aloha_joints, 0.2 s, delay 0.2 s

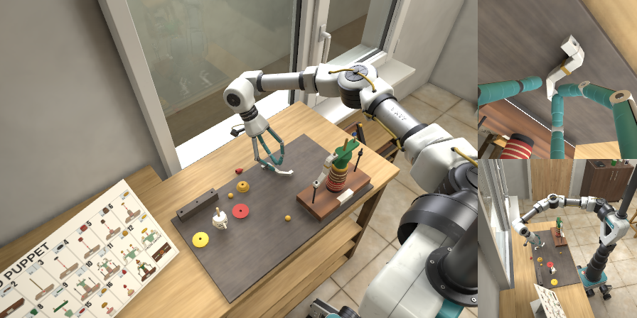R joints 95 29 -110 55 -72 103 -79, 555 -221 56, -49 -11 -87, 23 -97 0, 16, tips 0 -29 200, 6 4 200, -6 4 200. Torso joints 314. Base. Camera 67 329 950, 51 -40 -76, -68 -73 -7
[1.650, 0.500, -1.927, 0.959, -1.255, 1.806, -1.373, 0.09, 0.000, -0.029, 0.200, 0.006, 0.004, 0.200, -0.006, 0.004, 0.200, 0.314, 0.000, 0.000, 0.000]

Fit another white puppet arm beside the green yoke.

[1.614, 0.526, -1.930, 1.008, -1.270, 1.757, -1.351, 0.09, 0.000, -0.029, 0.200, 0.006, 0.004, 0.200, -0.006, 0.003, 0.200, 0.314, 0.000, 0.000, 0.000]
